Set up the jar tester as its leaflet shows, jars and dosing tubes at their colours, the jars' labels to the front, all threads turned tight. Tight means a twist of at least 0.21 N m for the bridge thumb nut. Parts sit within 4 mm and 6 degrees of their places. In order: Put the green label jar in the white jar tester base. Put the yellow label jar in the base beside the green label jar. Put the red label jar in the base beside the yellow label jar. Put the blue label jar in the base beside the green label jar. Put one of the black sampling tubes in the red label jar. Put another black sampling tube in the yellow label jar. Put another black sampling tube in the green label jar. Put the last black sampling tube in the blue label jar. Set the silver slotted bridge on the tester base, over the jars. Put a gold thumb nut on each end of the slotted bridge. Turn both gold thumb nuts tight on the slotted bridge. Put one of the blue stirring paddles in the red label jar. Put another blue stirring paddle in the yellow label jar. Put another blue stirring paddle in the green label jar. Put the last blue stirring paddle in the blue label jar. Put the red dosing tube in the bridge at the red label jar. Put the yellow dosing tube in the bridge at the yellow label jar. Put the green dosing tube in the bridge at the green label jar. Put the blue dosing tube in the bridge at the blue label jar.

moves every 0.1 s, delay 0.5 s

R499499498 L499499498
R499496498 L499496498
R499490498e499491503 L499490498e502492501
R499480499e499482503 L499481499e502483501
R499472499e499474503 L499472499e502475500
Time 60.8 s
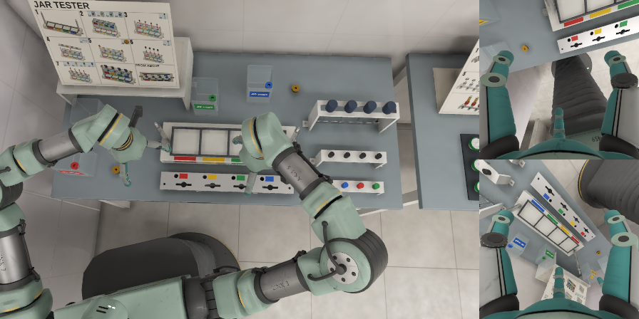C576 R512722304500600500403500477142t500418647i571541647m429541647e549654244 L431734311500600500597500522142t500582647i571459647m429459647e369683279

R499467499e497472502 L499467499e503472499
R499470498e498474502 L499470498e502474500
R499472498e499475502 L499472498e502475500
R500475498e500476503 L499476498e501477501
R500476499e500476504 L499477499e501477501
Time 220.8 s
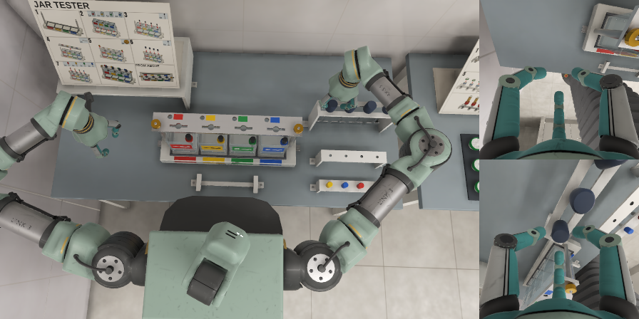C576 R579764366499600500496500400049t500467646i529516646m472516646e609695303 L400748325501600500575499566047t500531647i527484647m473484647e350689275

hold
hold
hold
hold
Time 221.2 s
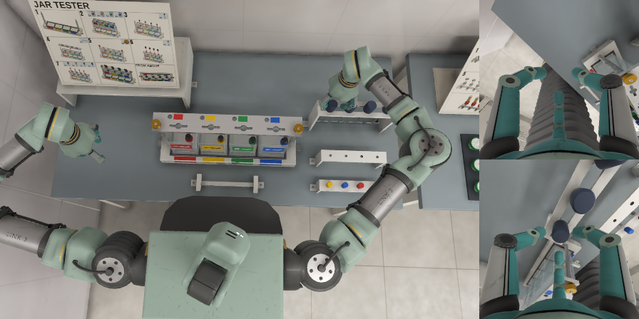C576 R579764366499600500496500400049t500467646i529516646m472516646e609695303 L393745317501600500511500599047t500531647i527484647m473484647e346693263

hold
hold
L500499498
hold
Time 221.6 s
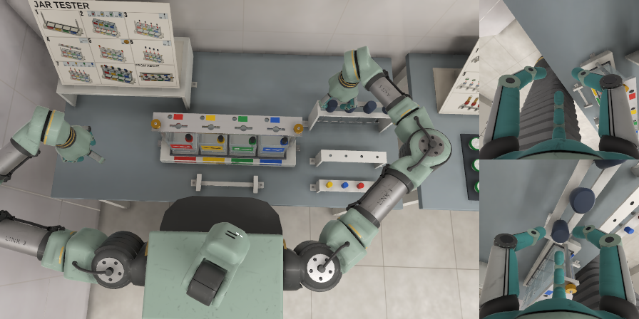C576 R579764366499600500496500400049t500467646i529516646m472516646e609695303 L392745316501600500504500600047t500531647i527484647m473484647e346693263

hold
L501499499
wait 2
R501507499t500504500i496498500m504498500
R502515499500499500500
R502517498t500504500m504498500
R501512498t500504500i496498500m504498500
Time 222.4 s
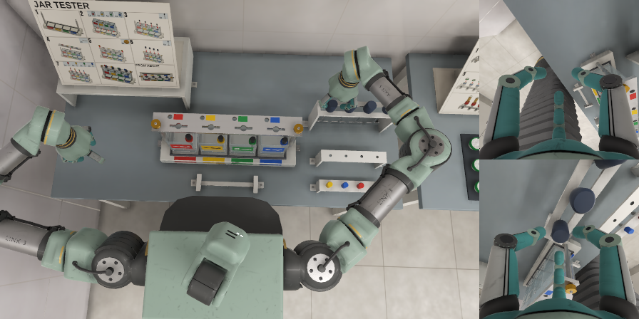C576 R579764366499600500496500400049t500467646i529516646m472516646e609695303 L393745316501600500504500600047t500531647i527484647m473484647e346693263

R500505499t500504500i496498500m504498500
Rt500504500m504498500
Rt500504500i496498500m504497500
Rt500504500i496498500m504497500
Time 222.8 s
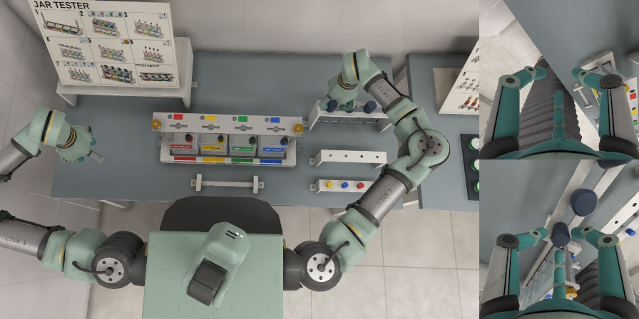C576 R579768366499600500497500400042t500471646i525514646m475514646e609697303 L393745316501600500504500600047t500531647i527484647m473484647e346693263

Rt500504500i501500500m499500500
Rt500499500i499500500m501499499
Rt500506497i491495496m510495495
R501497498t500512494i482490491m518490491
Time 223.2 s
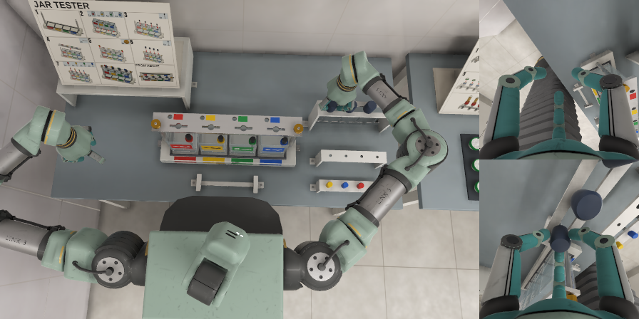C576 R579770366499600500497500400033t500476646i522513646m479512647e609698303 L393745316501600500504500600047t500531647i527484647m473484647e346693263

R501482498t500517492i478487488m523487488
R501463499
R500445499
R500437498m521489489
R500433498
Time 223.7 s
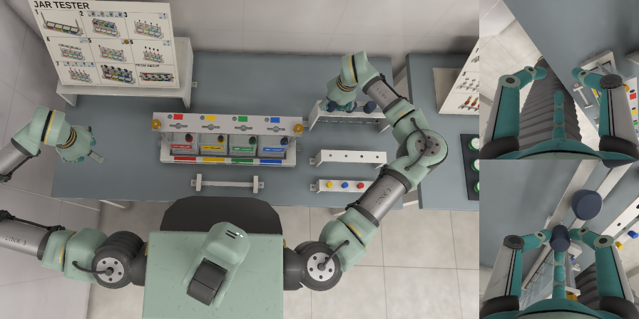C576 R579770366500600500497500400030t500478646i521512646m480511646e609698303 L393745316501600500504500600047t500531647i527484647m473484647e346693263

R500433499
R498433499
R494436498
R477444495
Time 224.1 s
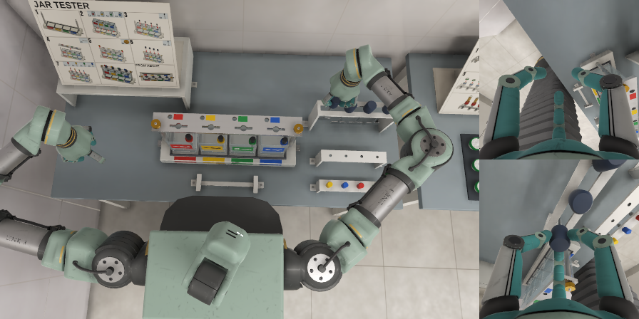C576 R579757366499600500497500400028t500479646i520511646m481510646e609690302 L393745316501600500504500600047t500531647i527484647m473484647e346693263

R458456492500500499500
R439472489
R429485487
R424494486
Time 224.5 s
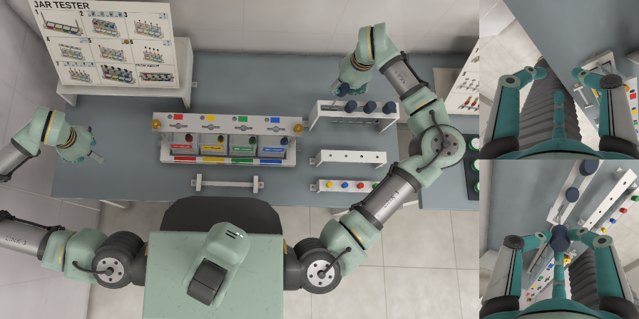C576 R579733366499600500497500400028t500479646i520511646m481510646e607677301 L393745316501600500504500600047t500531647i527484647m473484647e346693263

R423496486
R424495486
R424495486
R424495486
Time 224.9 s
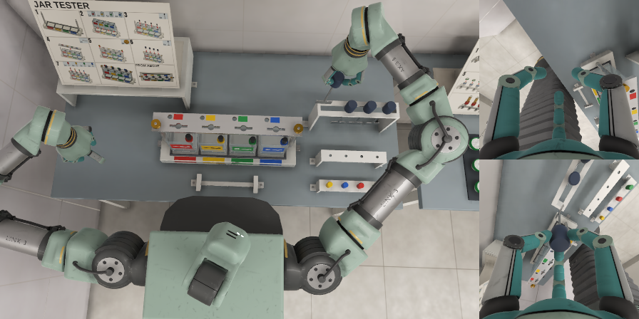C576 R563718363500600500497500400028t500479646i520511646m481510646e599669305 L393745316501600500504500600047t500531647i527484647m473484647e346693263

R424495486
R424494486
R424495486
R424495486
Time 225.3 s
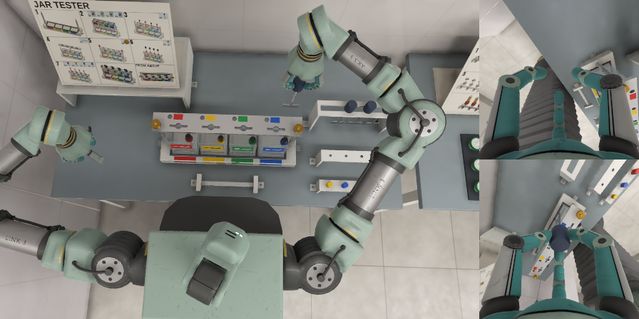C576 R535717359501600500497500400028t500479646i520511646m481510646e585667314 L392745316501600500504500600047t500531647i527484647m473484647e346693263

R425495486
R425494486
R425495486
R425495486
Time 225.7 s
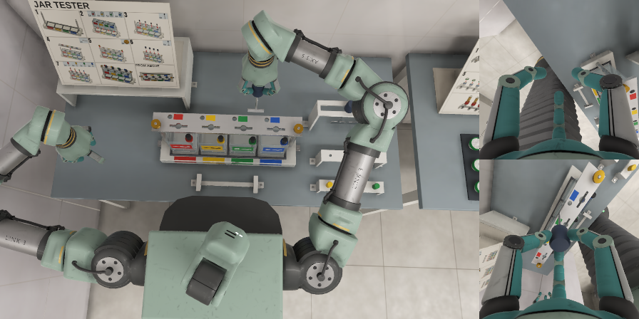C576 R506716354501600500497500400028t500479646i520511646m481510646e565666322 L392745316501600500504500600047t500531647i527484647m473484647e346693263

R429497487
R445505489
R465514492
R485513496
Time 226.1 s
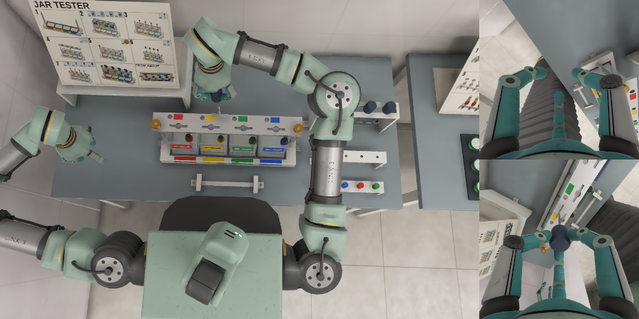C576 R478714350501600500497500400028t500479646i520511646m481510646e539664324 L392745316501600500504500600047t500531647i527484647m473484647e346693263

R497506499
R502500499
hold
hold
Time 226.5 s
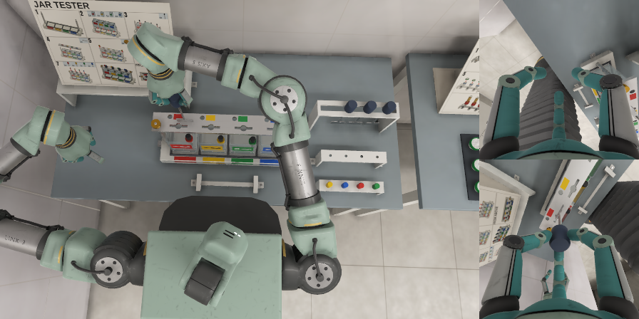C576 R455714346501600500497500400028t500479646i520511646m481510646e521664321 L392745316501600500504500600047t500531647i527484647m473484647e346693263

hold
hold
hold
hold
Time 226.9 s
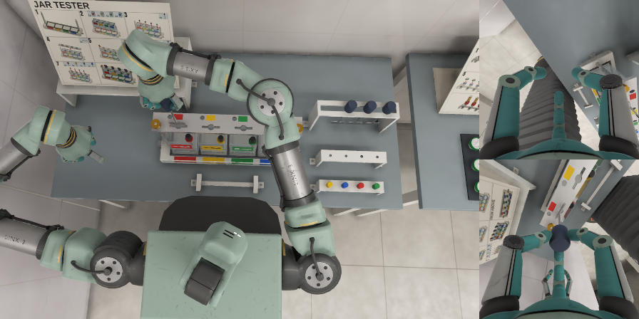C576 R451718346500600500497500400028t500479646i520511646m481510646e517667321 L393745316501600500504500600047t500531647i527484647m473484647e346693264

hold
hold
R502498498
hold
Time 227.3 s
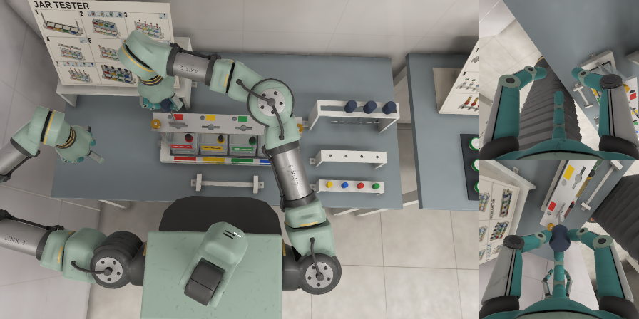C576 R451718345500600500497500400028t500479646i520511646m481510646e517667321 L392745316501600500504500600047t500531647i527484647m473484647e346693263

hold
R502499498
R503500497
R503501497500499501500
hold
R502500497
R502500497500499500500
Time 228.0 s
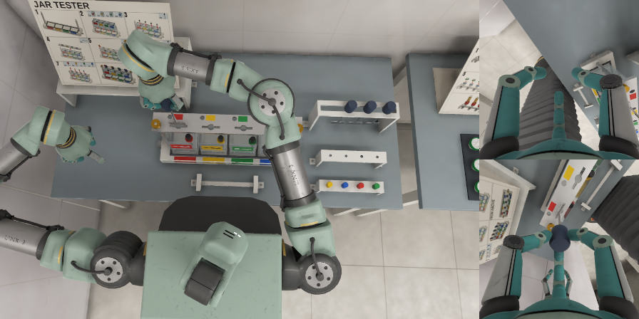C576 R451718345500600500497500400028t500479646i520511646m481510646e517667321 L392745316501600500504500600047t500531647i527484647m473484647e346693263

R502502497
R502504498
R502506498
R502506499
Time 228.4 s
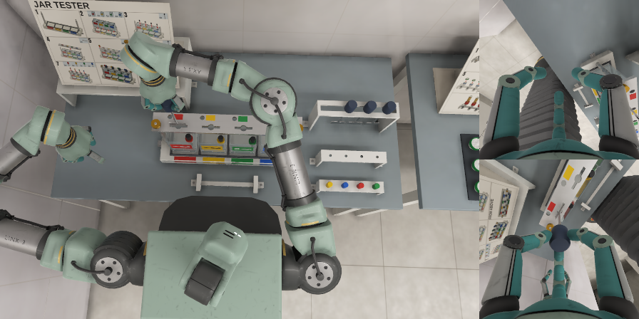C576 R452719345499600500498500400028t500479646i520511646m481510646e519667322 L392745316501600500504500600047t500531647i527484647m473484647e346693263

R502504498
hold
hold
hold
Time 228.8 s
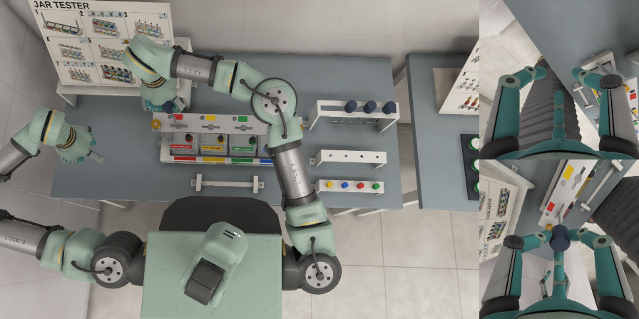C576 R452720344500600500498500400028t500479646i520511646m481510646e519668322 L392745316501600500504500600047t500531647i527484647m473484647e346693263

R501513499
R501529499
R502543499i478489489m520489490
R502546499
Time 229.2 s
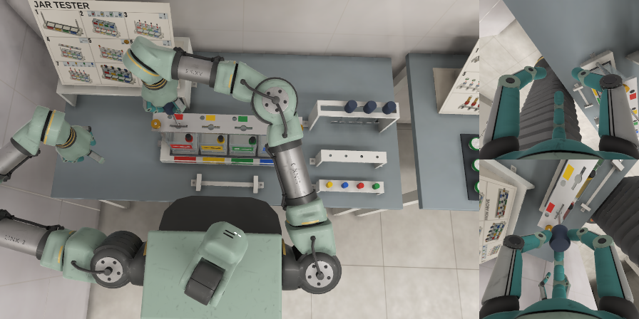C576 R452722344500600500498500400028t500479646i520511646m481510646e519669323 L392745316501600500504500600047t500531647i527484647m473484647e346693263

R502547498
R501547498
R501544498
R501540499
R501530498
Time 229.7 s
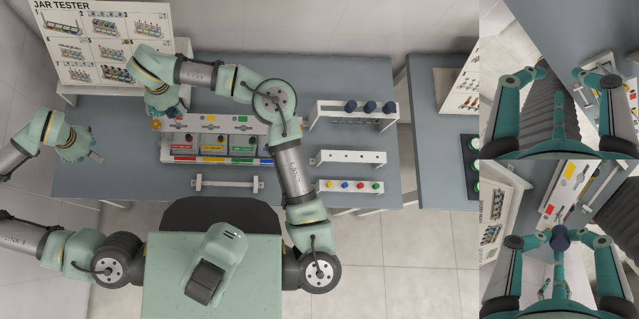C576 R452733345500600500498500400028t500479646i520511646m481510646e520678325 L392745316501600500504500600047t500531647i527484647m473484647e346693263

R501520498
R501509498501500501500
hold
hold
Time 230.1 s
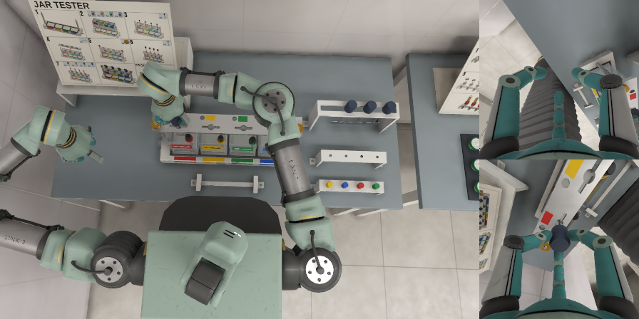C576 R452750345500600500498500400028t500479646i519512646m481510646e521689328 L392745316501600500504500600047t500531647i527484647m473484647e346693263

R501499499i479487489m521490489
hold
Rt500512495i484490492m517492492
R501499499500499500500t500504499i494497498m506497498
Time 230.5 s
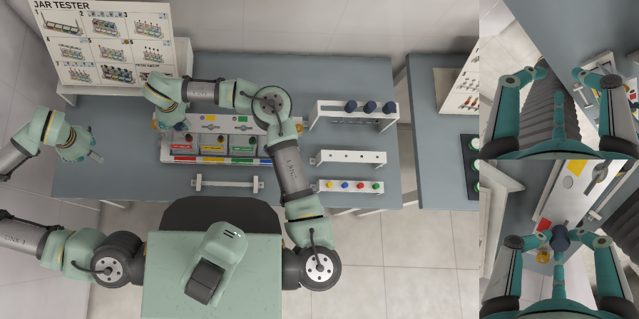C576 R452758344499600500498500400028t500479646i519512646m481510646e521693328 L392745316501600500504500600047t500531647i527484647m473484647e346693263

Rt500499500i500501500m499500500
Rt500498500i501501500m498501500
R502496499t500497500i502502500m497501500
R503483499t500496500i503502500m497502500
R508469499t500492500i507504500m492505500
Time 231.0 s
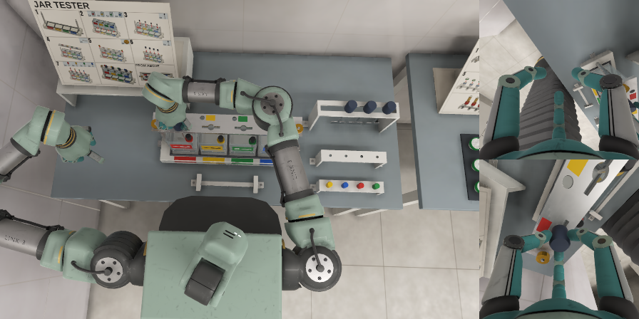C576 R452758344499600500498500400028t500479646i520511646m481510646e521693328 L392745316501600500504500600047t500531647i527484647m473484647e346693263

R525464500500501500500i506503500m494504500e521482503
R544471502e540484505
R564485504e560492506
R575496505m500501500e569496503
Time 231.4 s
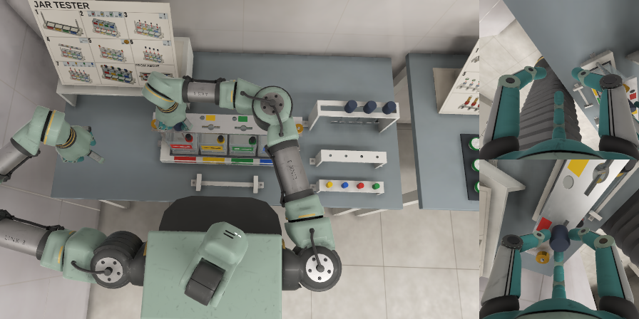C576 R452757345499600500499500400034t500476646i522513646m478512647e521693328 L392745316501600500504500600047t500531647i527484647m473484647e346693263

R580502506e573501499
R580504506t500499501e571502494
R579503506e569502489
R579502507e567502484
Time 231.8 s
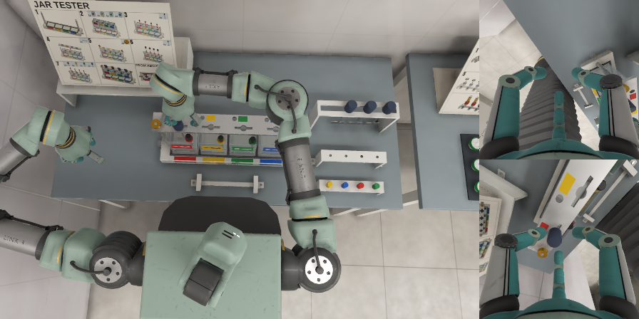C576 R465746346499600501498501400048t500468646i528517647m472516647e535685329 L392745316501600500504500600047t500531647i527484647m473484647e346693264

R580501508
R580500509500501499500
R580500509
R580500510
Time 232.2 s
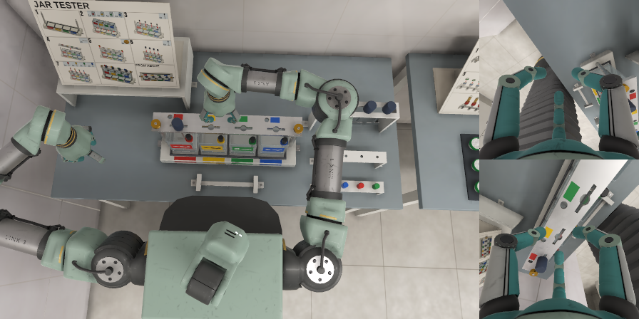C576 R494747348499600501498501400049t500467647i528517647m472516647e562686328 L393745316501600500504500600047t500531647i527484647m473484647e346693263

R580502510
R579505511
R578509512
R578512513
